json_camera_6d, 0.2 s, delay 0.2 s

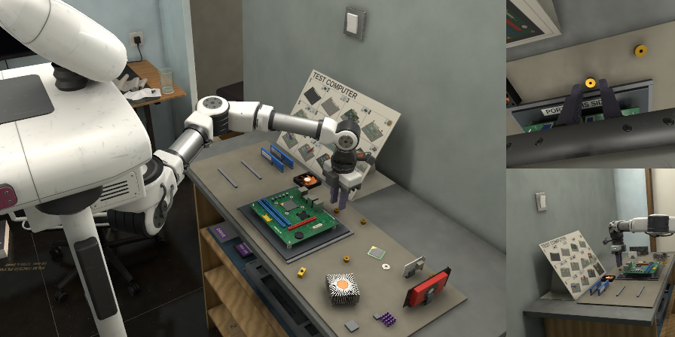R 247 98 1268, 0 83 56, 52 47 -71, 26. Base. Camera 827, 0 -84 -55
{"arm": {"position": [0.247, 0.098, 1.268], "rotation": [0.856, -0.289, 0.428, 0.517, 0.474, -0.713], "gripper": 0.026}, "base": [0.000, 0.000, 0.000]}

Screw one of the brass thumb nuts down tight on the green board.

{"arm": {"position": [0.248, 0.114, 1.277], "rotation": [0.858, -0.289, 0.425, 0.514, 0.474, -0.715], "gripper": 0.026}, "base": [0.000, 0.000, 0.000]}
